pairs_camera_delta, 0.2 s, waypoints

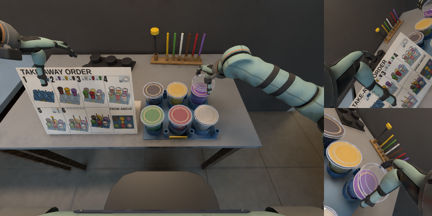R 180 -109 580, 0 56 83, -26 -80 54, 81, tips 14 -17 100, 18 90 101, 3 102 98. L -294 -113 386, 0 55 83, -24 81 -54, 81, tips 13 24 95, 18 -102 96, 3 -103 97. Base. Head 0 52. Camera 584, 0 -56 -83

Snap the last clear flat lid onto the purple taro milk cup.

R: position x=+0 y=+4 z=+8 rotation rx=-0.6 ry=-1.2 rz=+0.8 thumb thumb_x=+0 thumb_y=+5 thumb_z=+2 index index_x=+0 index_y=-5 index_z=+2 middle middle_x=+0 middle_y=+0 middle_z=+0 | L: position x=+0 y=+0 z=+0 rotation rx=-0.1 ry=+0.0 rz=+0.0 thumb thumb_x=+0 thumb_y=+0 thumb_z=+0 index index_x=+0 index_y=+0 index_z=+0 middle middle_x=+0 middle_y=+0 middle_z=+0 | base forward=+0 left=+0 turn_left=+0.0
